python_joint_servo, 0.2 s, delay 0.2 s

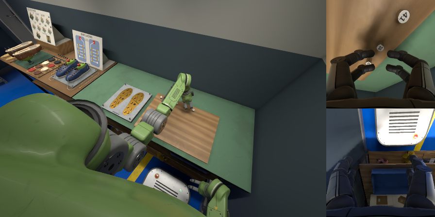R joints -5 -38 -6 127 149 102 63, 189 -188 686, 0 0 -100, 0 100 0, 126, tips 18 -74 147, 18 74 147, -18 74 147, -18 -74 147. L joints -4 17 48 35 157 111 -1, 638 96 863, 14 -24 -96, 87 49 0, 24, tips 18 20 130, 18 -20 130, -18 -20 130, -18 20 131. Torso joints 698. Base. Head 27 54. Camera 97 33 1535, 52 26 -81, 46 -89 0
right.servo_j([-0.086, -0.656, -0.098, 2.225, 2.592, 1.773, 1.107])
right.gripper.move(0.126)
right.move_thumb(0.018, -0.074, 0.147)
right.move_index(0.018, 0.074, 0.147)
right.move_middle(-0.018, 0.074, 0.147)
right.move_ring(-0.018, -0.074, 0.147)
left.servo_j([-0.077, 0.300, 0.835, 0.618, 2.744, 1.938, -0.018])
left.gripper.move(0.024)
left.move_thumb(0.018, 0.020, 0.130)
left.move_index(0.018, -0.020, 0.130)
left.move_middle(-0.018, -0.020, 0.130)
left.move_ring(-0.018, 0.020, 0.131)
torso.move(0.698)
base.move(0.000, 0.000, 0.000)
head.move(0.473, 0.951)

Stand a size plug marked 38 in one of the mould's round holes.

left.servo_j([-0.080, 0.304, 0.783, 0.619, 2.776, 1.873, 0.006])
left.gripper.move(0.014)
left.move_thumb(0.018, 0.015, 0.130)
left.move_index(0.018, -0.014, 0.130)
left.move_middle(-0.018, -0.016, 0.130)
left.move_ring(-0.018, 0.014, 0.131)
